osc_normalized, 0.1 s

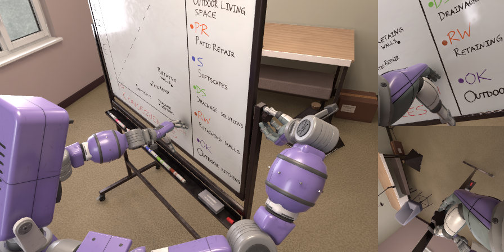R 539 -498 1364, 77 64 6, 23 -18 -96, 36, tips 12 21 124, 22 73 126, 3 72 125, -12 68 122. L 730 -150 1075, 38 -46 -80, -79 28 -54, 96, tips 15 12 123, 21 -106 124, 4 -106 125, -13 -107 122. Camera -179 -448 1839, 78 21 -59, 23 -97 -4

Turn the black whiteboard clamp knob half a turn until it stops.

[0.000, 0.000, 0.000, 0.106, 0.135, -0.024, 0.56, 0.000, 0.000, 0.000, 0.000, 0.000, 0.000, 0.000, 0.000, 0.000, 0.000, 0.000, 0.000, 0.000, 0.000, 0.000, 0.000, 0.000, 0.000, -1.00, 0.000, 0.000, 0.000, 0.000, 0.000, 0.000, 0.000, 0.000, 0.000, 0.000, 0.000, 0.000]
